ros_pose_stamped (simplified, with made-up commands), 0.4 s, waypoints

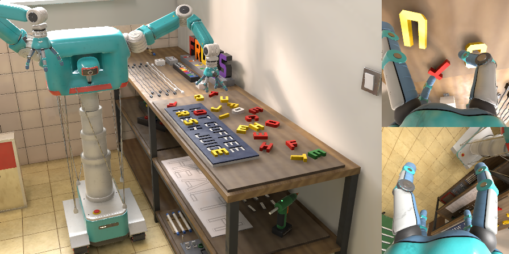R 359 -217 323, 0 0 -100, 0 100 0, 126, tips 0 -73 123, 72 0 123, 0 72 123, -72 0 123. L 241 630 65, 1 -1 -100, 55 -84 1, 67, tips 0 40 123, 97 0 108, 0 -40 123, -96 0 109. Base. Camera 2370 -269 844, -86 31 -40, 35 94 -2
right_pose: {position: {x: 0.3586, y: -0.2171, z: 0.3228}, orientation: {x: 0.000, y: -1.000, z: 0.000, w: 0.001}}
right_gripper: {position: 0.1261}
right_thumb: {thumb_x: 0.0000, thumb_y: -0.0726, thumb_z: 0.1232}
right_index: {index_x: 0.0724, index_y: 0.0000, index_z: 0.1233}
right_middle: {middle_x: 0.0000, middle_y: 0.0724, middle_z: 0.1233}
right_ring: {ring_x: -0.0724, ring_y: 0.0000, ring_z: 0.1233}
left_pose: {position: {x: 0.2413, y: 0.6296, z: 0.0648}, orientation: {x: 0.958, y: 0.286, z: 0.006, w: 0.005}}
left_gripper: {position: 0.0667}
left_thumb: {thumb_x: 0.0000, thumb_y: 0.0402, thumb_z: 0.1228}
left_index: {index_x: 0.0966, index_y: 0.0000, index_z: 0.1082}
left_middle: {middle_x: 0.0000, middle_y: -0.0399, middle_z: 0.1227}
left_ring: {ring_x: -0.0963, ring_y: 0.0000, ring_z: 0.1085}
base: {forward: 0.0000, left: 0.0000, turn_left: 0.000}

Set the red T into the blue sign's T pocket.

right_pose: {position: {x: 0.3588, y: -0.2170, z: 0.3232}, orientation: {x: 0.000, y: -1.000, z: 0.000, w: 0.001}}
left_pose: {position: {x: 0.2158, y: 0.6485, z: 0.0517}, orientation: {x: 0.952, y: 0.308, z: 0.002, w: 0.004}}
left_gripper: {position: 0.0669}
left_thumb: {thumb_x: 0.0000, thumb_y: 0.0398, thumb_z: 0.1228}
left_index: {index_x: 0.0971, index_y: 0.0000, index_z: 0.1077}
left_middle: {middle_x: 0.0000, middle_y: -0.0394, middle_z: 0.1229}
left_ring: {ring_x: -0.0962, ring_y: 0.0000, ring_z: 0.1086}
